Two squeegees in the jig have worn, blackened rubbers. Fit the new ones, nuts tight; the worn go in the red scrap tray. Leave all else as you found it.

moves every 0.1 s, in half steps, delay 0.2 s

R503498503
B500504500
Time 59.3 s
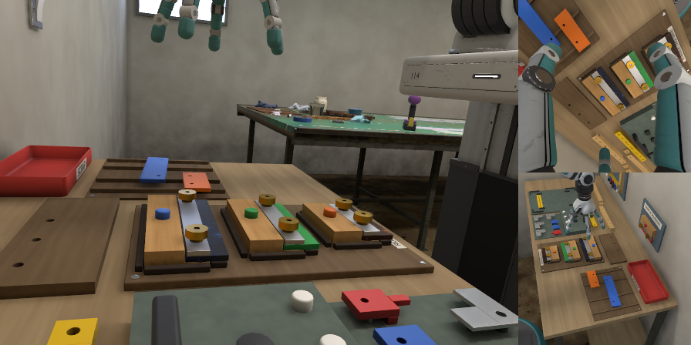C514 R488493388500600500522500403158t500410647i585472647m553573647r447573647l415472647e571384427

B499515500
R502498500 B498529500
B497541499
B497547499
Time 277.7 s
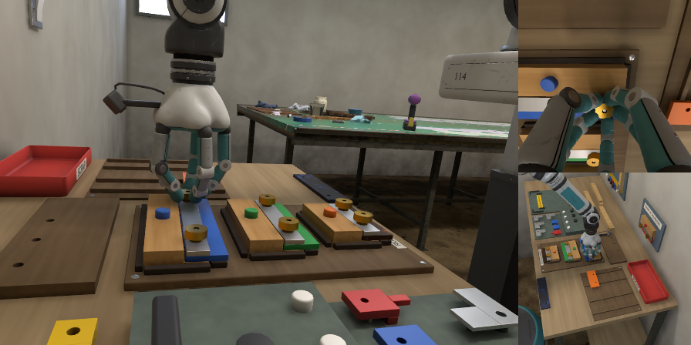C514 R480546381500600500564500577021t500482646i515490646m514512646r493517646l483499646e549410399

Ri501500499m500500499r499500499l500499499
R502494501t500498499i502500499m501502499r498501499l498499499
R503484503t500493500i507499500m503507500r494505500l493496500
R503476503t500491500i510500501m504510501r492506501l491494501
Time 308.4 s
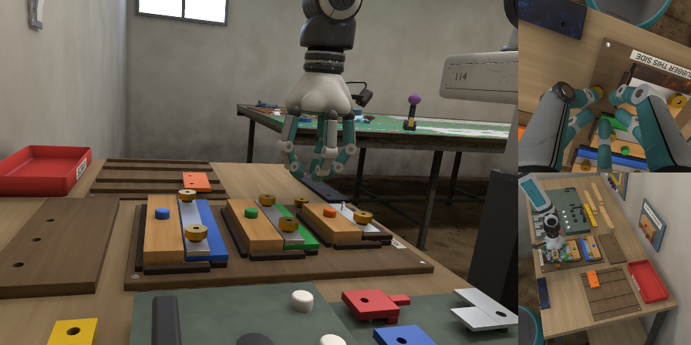C514 R526539396500600500447500415033t500475646i523493645m514519646r485520646l477492645e573386406

R515498478498598500500
R516500480500596500500
R515500478500596500500
R515500478498598500500
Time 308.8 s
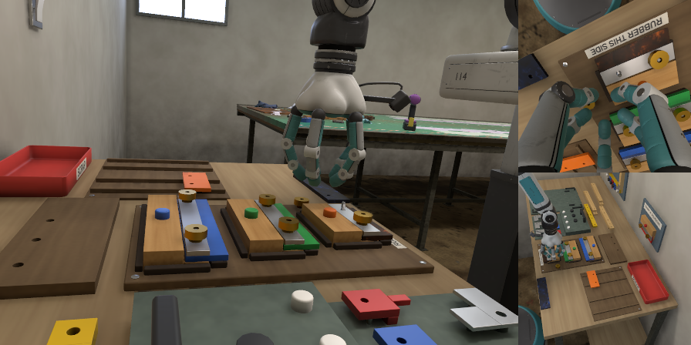C514 R529539391500600500404500472037t500474646i525492647m516521647r484522647l475492647e574386403

R515498478498598500500
R516498480500596500500
R516500480500596500500
R515500478498598500500
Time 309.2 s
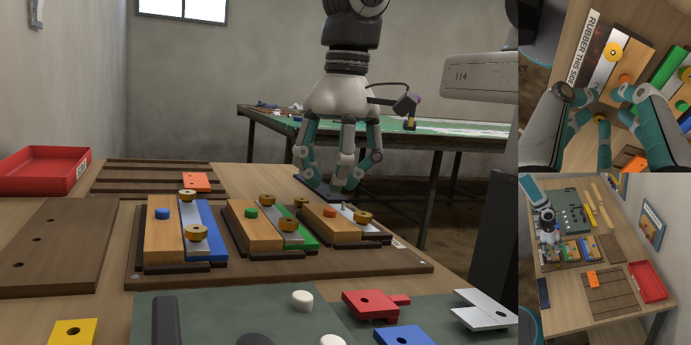C514 R532539385500600500410499543037t500474646i525492647m516521647r484522647l475492647e576385400

R515498478498598500500
R515498478498596500500
R514500480500596500500
R514500480500598500500
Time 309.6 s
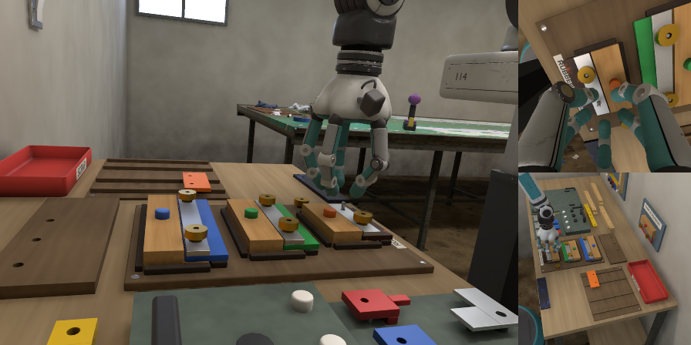C514 R535539381500600500453500588037t500474646i525492647m516521647r484522647l475492647e577385398

R513498478498598500500
R515498478498598500500
R515500478500598500500
R514500480500590500500
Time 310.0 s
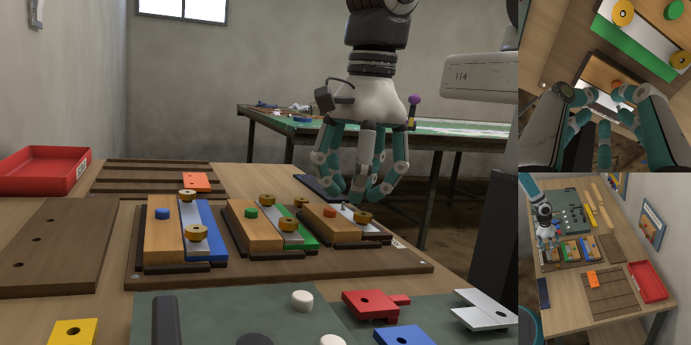C514 R537539376500600500523500597037t500474646i525492647m516521647r484522647l475492647e578385396

R510498489498556500500
R506498499498520500500
hold
hold
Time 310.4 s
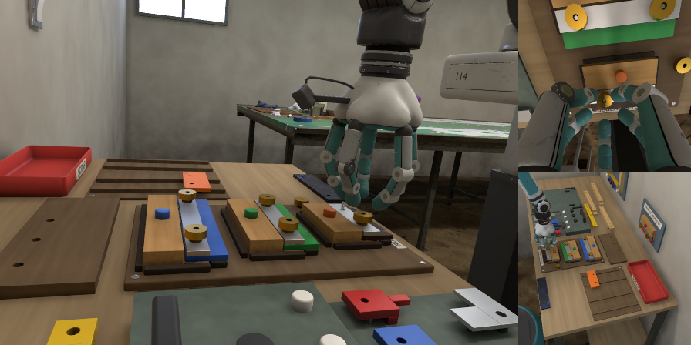C514 R540539371500600500575500566037t500474646i525492647m516521647r484522647l475492647e579385394

R500512502
R500524502
R500530502
R500526502500500500500
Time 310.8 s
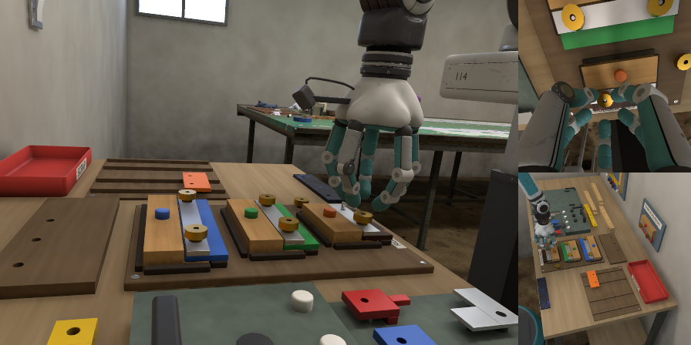C514 R540540371500600500575500566037t500474646i525492647m516521647r484522647l475492647e578386393

R503514503
hold
hold
Rt500502500i499500500m498498500r501498500l502501500
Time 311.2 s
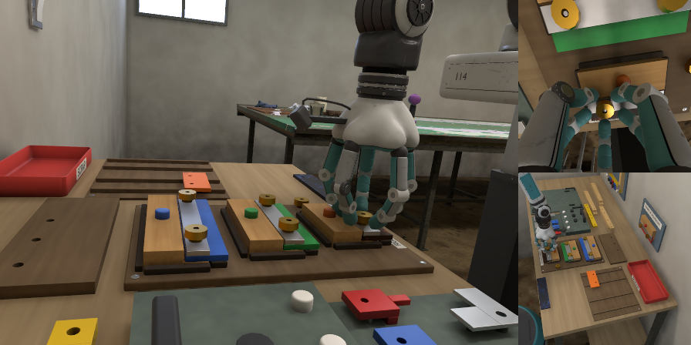C514 R540546371500600500575500566038t500474646i525492646m516521647r484522647l475492647e574389391

R500500502t500505500i495501500m496495500r503496500l505502500
Rt500508500i492503500m495493500r505493500l508503500
Rt500505500i495502500m496495500r503496500l505502500
Rt500505500i495502500m496495500r504495500l505502500
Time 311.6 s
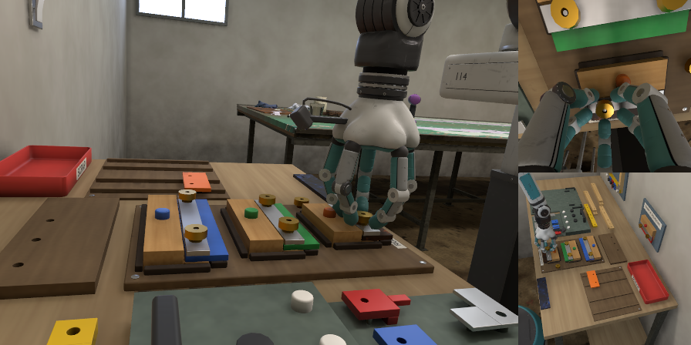C514 R540546371500600500575500566031t500477647i523492647m514519647r486520647l478493647e574389391

Rt500501500i498500499m498498499r502498499l502501499
Rt500504498i493502497m495493496r505493496l508502496
Rt500508495i487504492m492489491r508489492l513504492
R500498502500492500500t500510494i485505491m490487490r510487491l515505491
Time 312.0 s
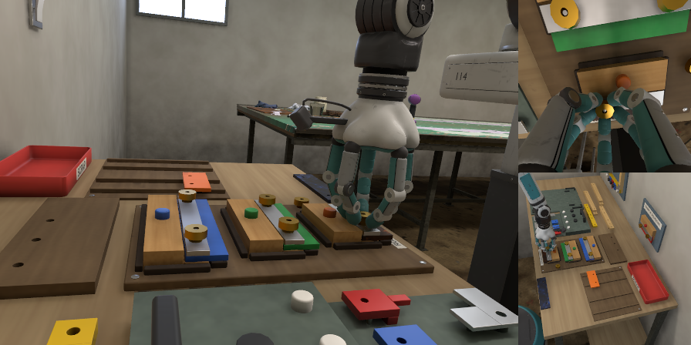C514 R540546371500600500575500566022t500482647i518494647m511515647r488516647l482494647e574389391

R500496502500456500500
R502496501500416500500i487505492m491488492r510489492
R502498501500398500500i486505492m491487491l515505491
R500498502500394500500t500509495i485505491r511488491l516506491
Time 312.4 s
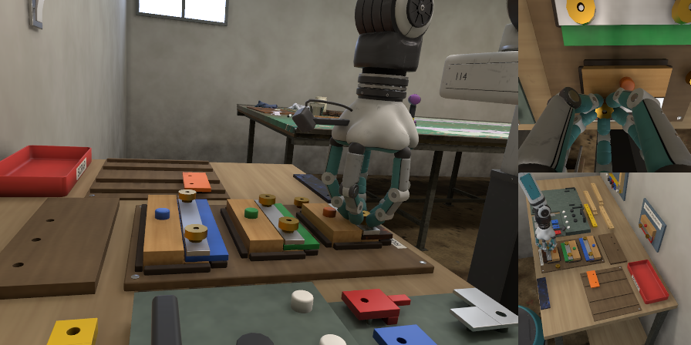C514 R540546371500600500558500581019t500483645i516494645m510514646r488514646l483494646e574389391

R500498502500392500500
R500496502498392500500
R501498504498394500500m490486490r512488490
R501498504500394500500
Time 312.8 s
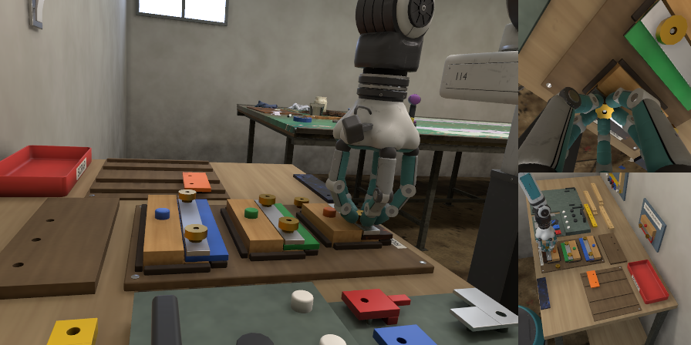C514 R540546371500600500473500596019t500483645i516494645m510514646r489514646l483495646e574389391

R500498502500392500500
R500496502500392500500
R500496502500394500500
R500498502500394500500
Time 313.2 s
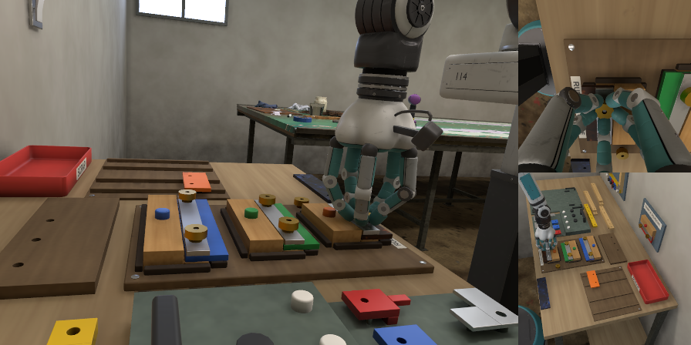C514 R540546371500600500412500548018t500483645i516494645m510514646r489514646l483495646e574389391

R500498502500394500500
R500498502500392500500
R500498502500392500500
R500498502498394500500
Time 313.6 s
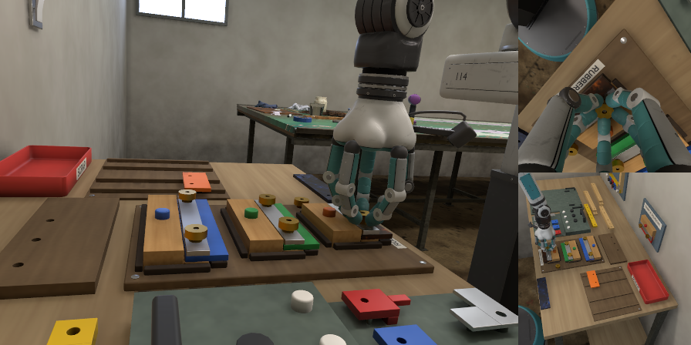C514 R540546371500600500404500471018t500483645i516494645m510513646r489514646l483495646e574389391

R500498502498394500500
R500498502500392502500
R500498500500392502500i485507491m490487491r511489492l516505491
R500496500500394500500
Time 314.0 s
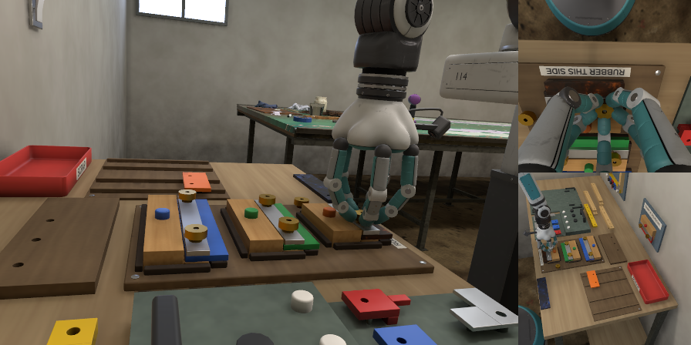C514 R540546372500600500454500411018t500483645i516494645m510513646r489514645l483495646e574389391

R500496502500394500500
R500498502500392500500
R500498502500392500500
R500498502500394500500
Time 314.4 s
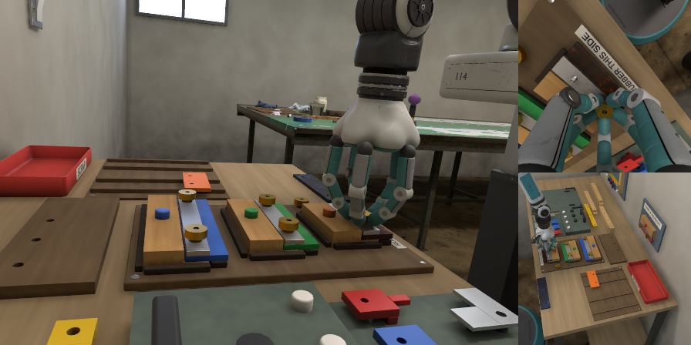C514 R540546371500600500532500405019t500483645i516494645m510514646r489514646l483494646e574389391

R500498502498394500500
R500498502498392500500
R500498502500392500500
R500498502500394502500m490487491r512489491l516505490
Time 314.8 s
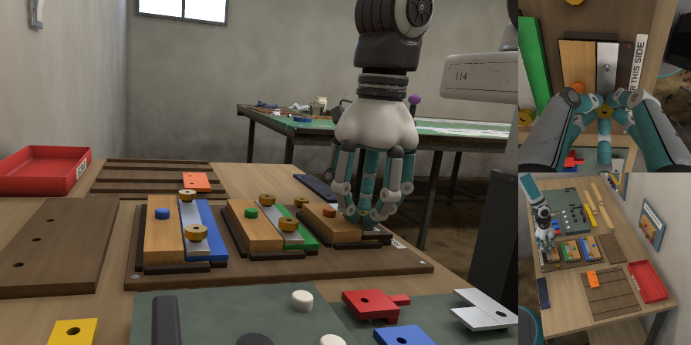C514 R540546371500600500585500447019t500483645i516495645m510514646r489514646l483495646e574389391

R500498502500394500500
R500498502500420500500
R500498502500464500500
hold
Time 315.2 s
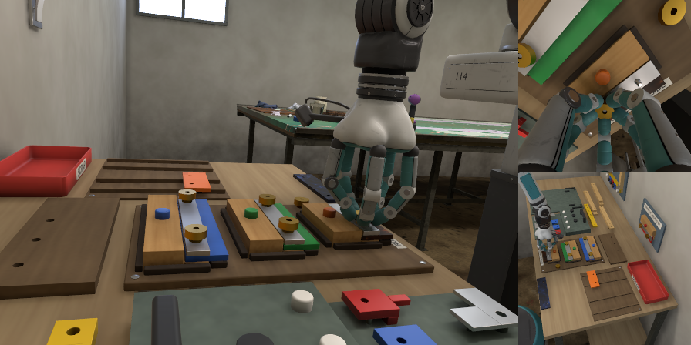C514 R540546371500600500598500522019t500483645i516495645m510514646r489514646l484495646e574389391

R500496502498500500500
hold
hold
Rl515505491
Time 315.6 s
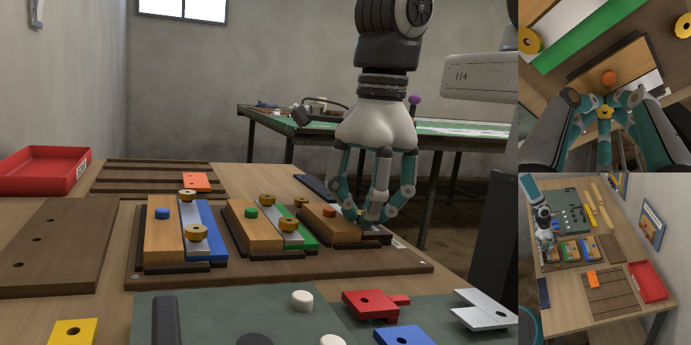C514 R540546371500600500595500530019t500483645i516495645m510514646r489514646l484495646e574389391

R503498503t500504498i493503496m495494496r506495496l507502496
R503498503500502500500t500499500i499500500m499500500r500500501l501500500
Ri501500500m500501500r500501500l499500500
R500498502500510500500t500499500
R500498502500546500500i501500499m500500499r500500499l500500499
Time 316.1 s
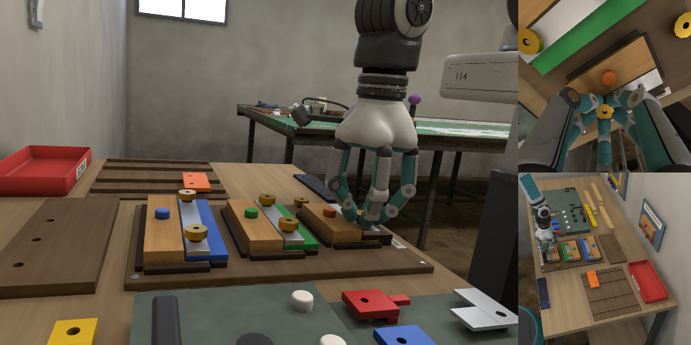C514 R540546371500600500596500529021t500482645i517494646m511515647r488515647l482494646e574389391

R502498501500584500500t500499499i501500499m501501499r499501499l499499499
R502498501500602500500t500495500i505498500m503505500r497504500l495498500
R502498501500606500500t500493501i506498501m504507500r496505500l494497500
R500498502500608500500t500493501
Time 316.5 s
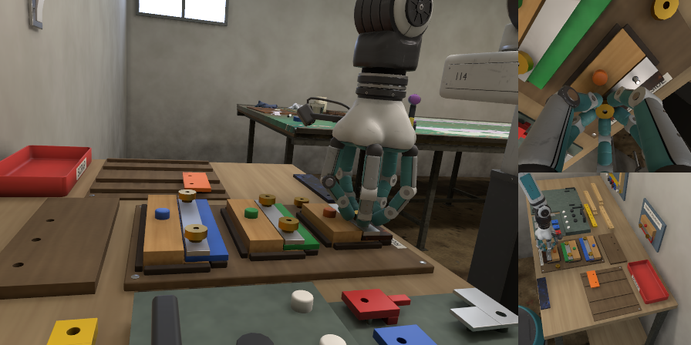C514 R540546371500600500599500487024t500481645i519494645m513516646r488516646l481494646e574389391

R501498504500608500500t500496501i503499501m502503501l497499501
R501500504500606500500
R502500501500606500500i502500500
R502498501500606500500
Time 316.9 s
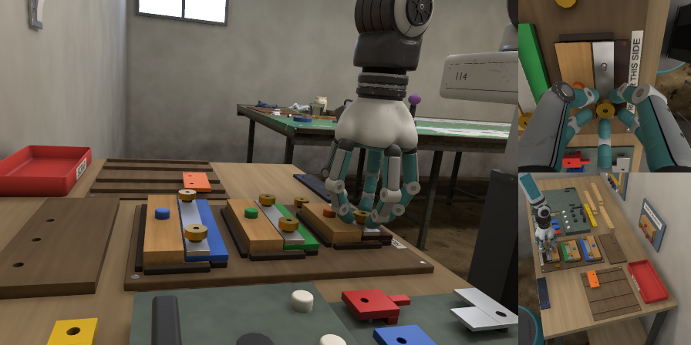C514 R540546371500600500560500420037t500474646i524492646m516522647r484521646l475492646e574389391

R500498502500606500500i501500500m500499499
R500498502500608500500
R501498504500608500500
R503498503500606500500l499499500
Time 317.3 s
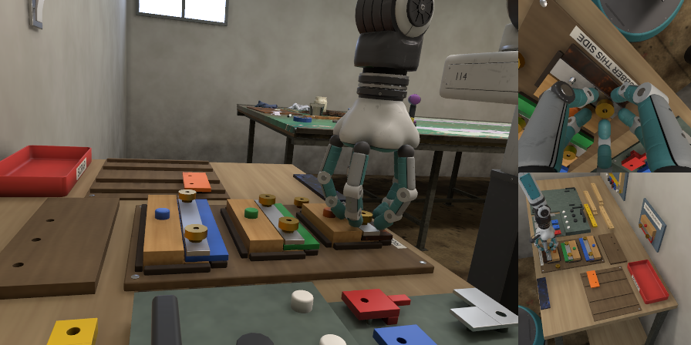C514 R540546371500600500485500401037t500473646i525492646m516522647r484521646l475493646e574389391

R502498501500606500500
R502498501500606500500
R500500502500608500500
R500500502500608500500
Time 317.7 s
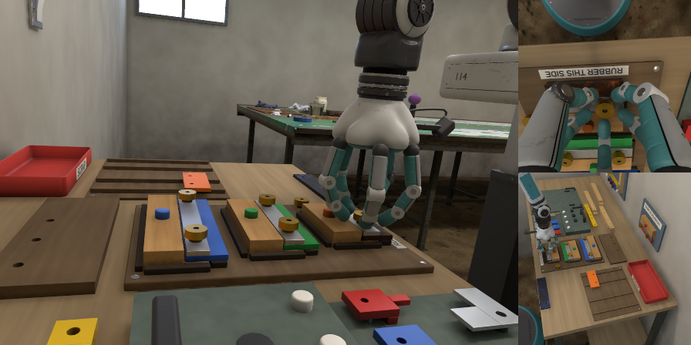C514 R540546371500600500425500434037t500473646i526492646m516521646r484521646l475492647e574389391

R500498502498606500500
R501498504498606500500r499501501
R501498504500606500500r500501501
R502498501500606500500t500501500i499500500m499499500r500500501l502501500
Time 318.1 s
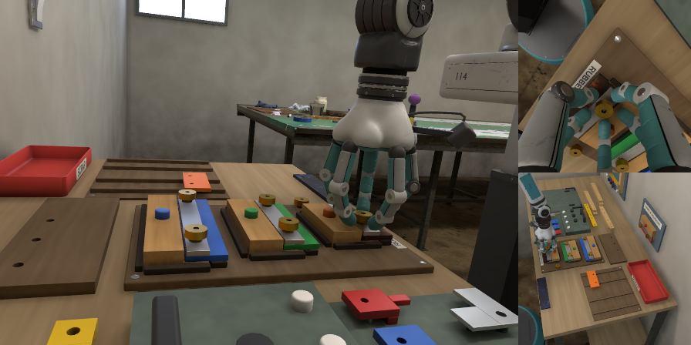C514 R540546371500600500402500518037t500473646i526492646m516521646r484521646l475492647e574389391

R502498501500608500500t500505500i495501500m497497500r503496500l505502500
R502498501500602500500t500508500i492502500m495494500r505493500l508503500
R500498502500566500500t500508500i490503500m494492500r504495500l505501500
Ri495502500m497496500r504495500l505502500
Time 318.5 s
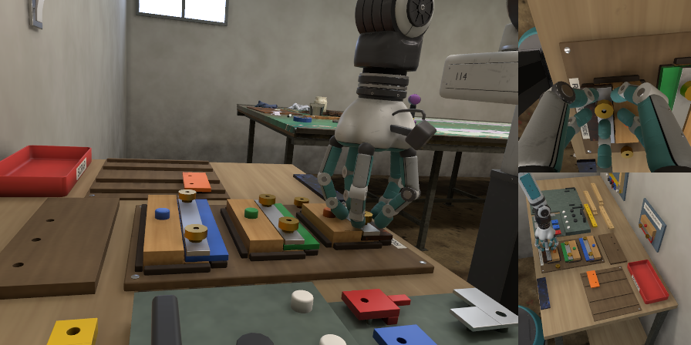C514 R540546371500600500436500577035t500475647i525492646m515520646r485521647l476492647e574389391

Rt500504500i496502500m497496500r503496500l505501500
R503498503500492500500t500504498i495502497m497496497r504494497l506502497
R501500504500458500500t500508495i488504493m493491493r508489492l512504493
R500500502500418500500t500509494i487504492m493490492l512504492
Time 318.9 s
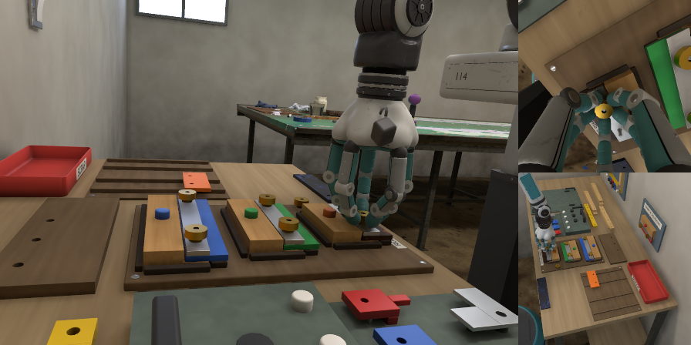C514 R540546371500600500461500592021t500482647i518494647m511515647r489516648l482494648e574389391

R500498502498398500500r508489492l512504493
R500498502498394500500t500510494i487504492m494489493r509488491l514505491
R500496502500392500500t500512494i485504491m493487492r510486490l516506490
R500496502500392502500
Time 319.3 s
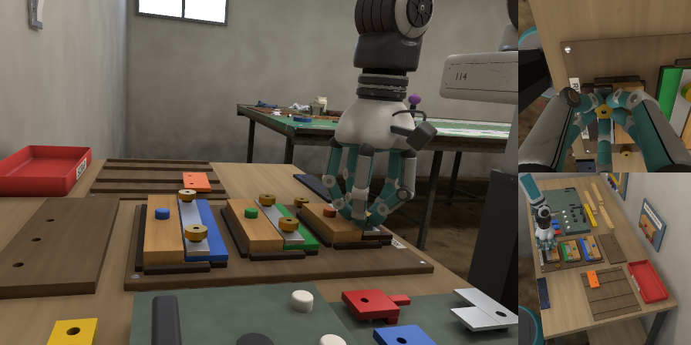C514 R540546371500600500416500554019t500482646i516495646m509514645r489515646l483494646e574389391

R500498502500394500500i485505491
R500498502500394500500
R500498502500392500500
R500498502498392500500
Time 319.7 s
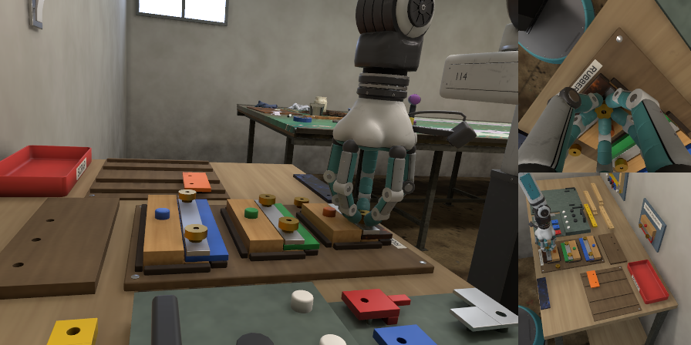C514 R540546371500600500403500477019t500482646i516494646m509513645r490515646l483494646e574389391

R500498502500394500500
R500496502500394500500
R500498502500392500500
R500498502498392500500
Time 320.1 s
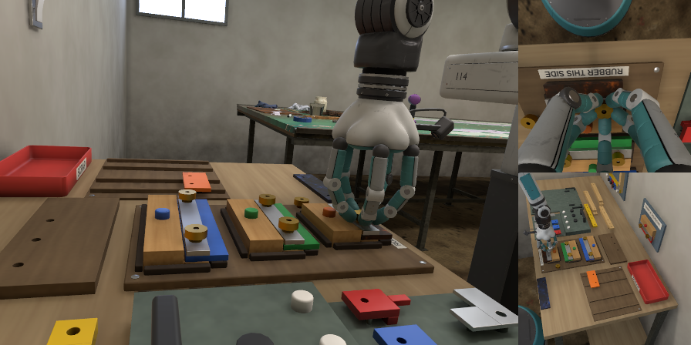C514 R540546371500600500448500414019t500483646i516494646m509513645r490515646l483494646e574389391

R500498502498392500500
R499498502500394502500
R500498500500394502500
R500498500500392500500
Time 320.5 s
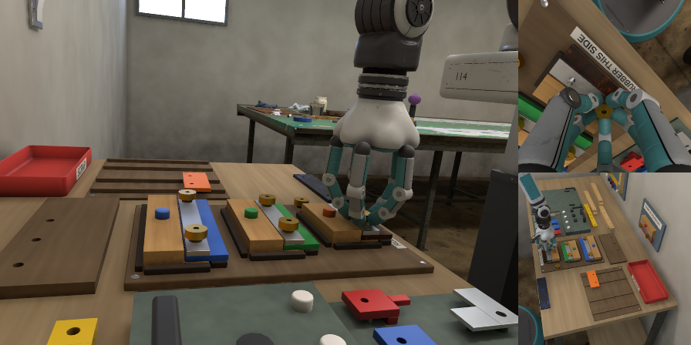C514 R540546372500600500526500403019t500483646i516495646m510513645r490515646l483495646e574389391

R499498502500392500500
R499498502498394500500
R500498502498394500500
R500498502500394500500t500512493r508485490l516504491
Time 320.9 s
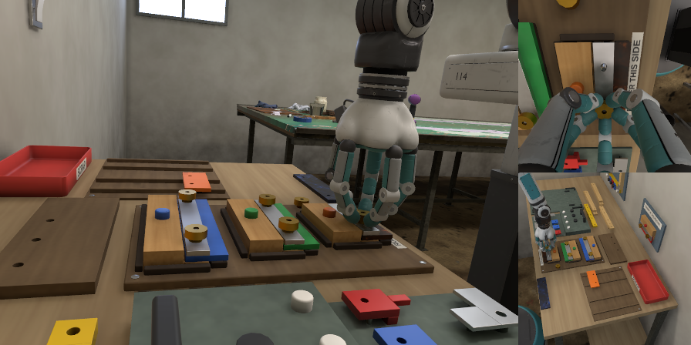C514 R540546372500600500582500443019t500483646i516495646m510513645r490515646l483495646e574389391

R500498500500396500500
R500498500500428500500
R500498502498470500500
hold
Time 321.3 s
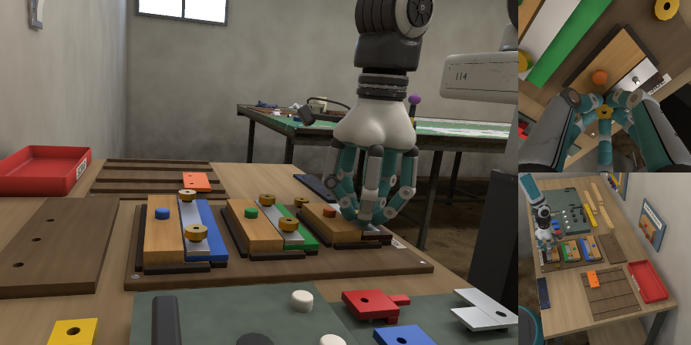C514 R540546371500600500598500517019t500483646i516495646m510514645r490515646l483495646e574389391

hold
Rt500510494i487504492m494489493r508487492l513504492
R500498502500502502500t500504498i494502497m498495497r503494497l506502497
R500498502500504502500t500499500i501500500m500501500r499500500l499500500
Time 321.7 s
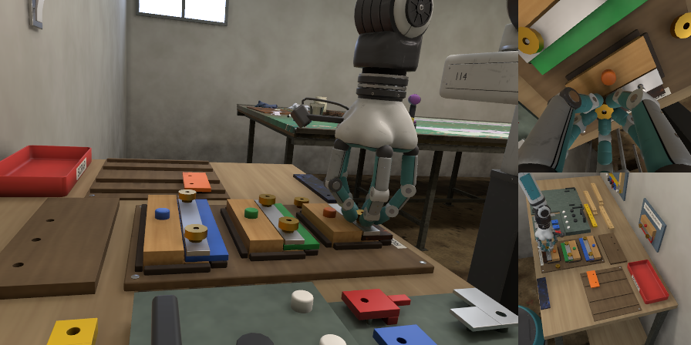C514 R540546371500600500595500530019t500483646i516495646m510514645r489515646l483495646e574389391

R500496502500510500500
R500498502500546500500t500499500m500500499r500500499
R500498502500586500500t500499500i500500499m500500499r500500499l500499500
R502498501500604500500t500498500i502499500m501501500r499501500l498499500
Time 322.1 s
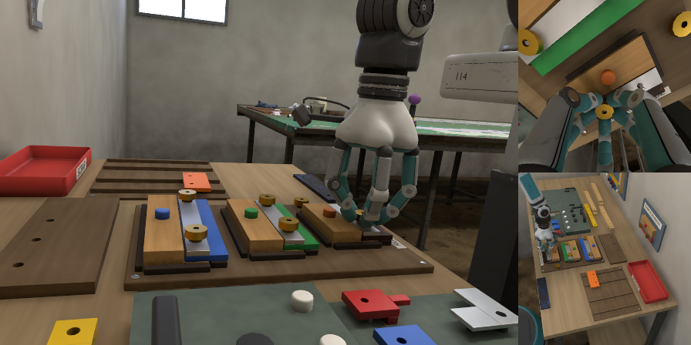C514 R540546371500600500596500527022t500481646i518495646m510515646r488516647l482495646e574389391

R502498501500606500500t500494500i507498500m503505500r496505500l494497500
R502498501500606500500t500493500i508498500m504507500l494497500
R500498502498608500500i506498500l495498500
R501498504498608500500t500497501i503499501m502503501
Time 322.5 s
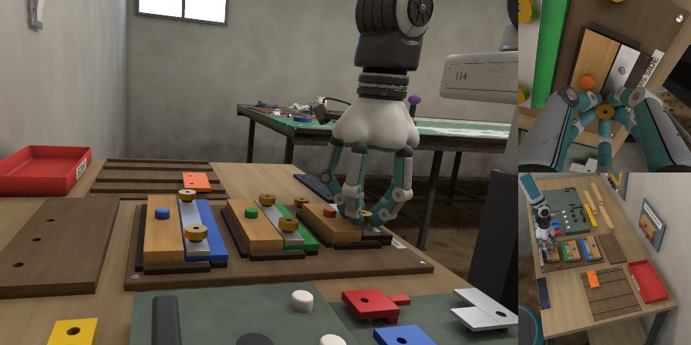C514 R540546371500600500591500459027t500479646i520493646m513517646r487518646l480494646e574389391

R503500503500606500500
R502500501500606500500l499500501
R502498501500606500500
R500498502500606500500
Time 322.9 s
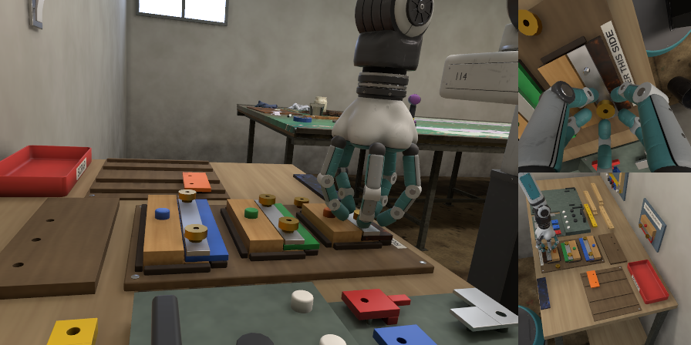C514 R540546371500600500524500403038t500473647i526492647m516522646r484522646l475492646e574389391

R501498504500608500500
R501498504500608500500
R502498501500606500500
R502498501498606500500
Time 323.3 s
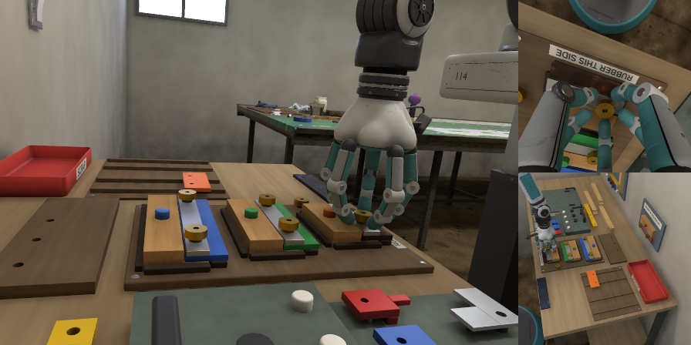C514 R540546371500600500456500410038t500473647i526492647m516522646r484522646l474492647e574389391

R500500502498606500500
R501498504500608500500
R500498502500608500500
R502498501500606500500r499500501
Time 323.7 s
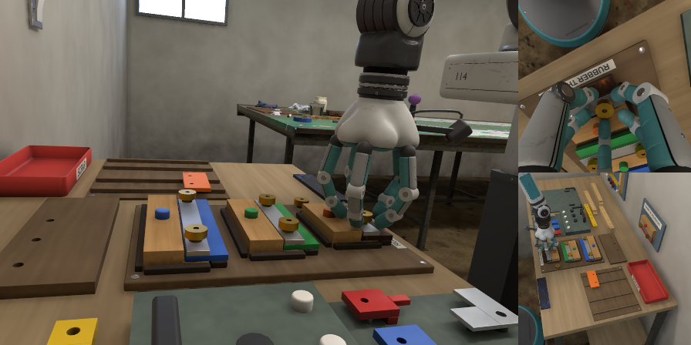C514 R540546371500600500402500478038t500473647i526492647m516522646r485521646l474492647e574389391

R502500501500606500500
R500498502498606500500t500502500i498501500m499499500r500499500l502501500
R500498502498606500500t500506500i494502500m497496500r503497500l506502500
R501498504500602500500t500509500i491503500m495493500r505494500l509503500
